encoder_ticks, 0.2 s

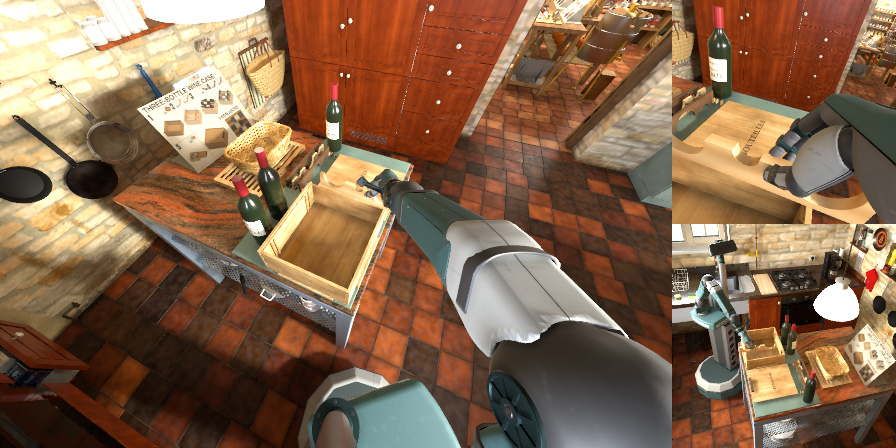R joints -77 28 96 4 42, 182 673 1140, -31 43 -85, 71 70 9, 8, tips 16 35 124, 21 58 126, 4 58 125. Torso joints 701. Base. Head 75 55. Camera -41 243 1642, 15 55 -82, 97 -26 0
1173,2370,3135,2099,2524,8,16,35,124,21,58,126,4,58,125,701,0,0,2048,2900,2674

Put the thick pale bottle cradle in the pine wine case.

1137,2403,3102,2100,2529,0,17,53,118,20,46,122,4,52,122,701,0,0,2048,2898,2674
